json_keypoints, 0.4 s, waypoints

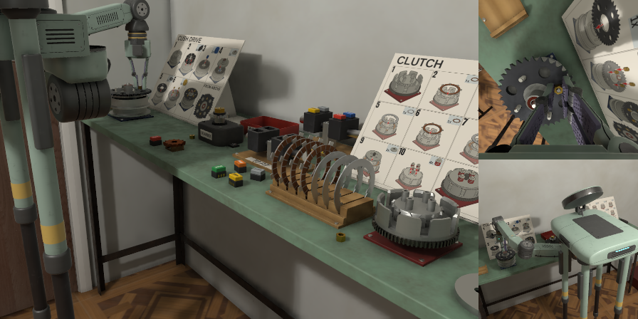R 574 444 108, 0 0 -100, 88 -47 0, 13. Base. Camera -90 -1032 356, 57 76 -31, 81 -59 1
{"arm": {"points": [574.0, 444.3, 228.5, 559.5, 452.0, 108.5, 588.4, 436.5, 108.5]}, "base": [0.0, 0.0, 0.000]}

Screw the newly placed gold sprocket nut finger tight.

{"arm": {"points": [574.4, 444.7, 228.4, 573.3, 454.6, 108.4, 575.3, 434.7, 108.4]}}
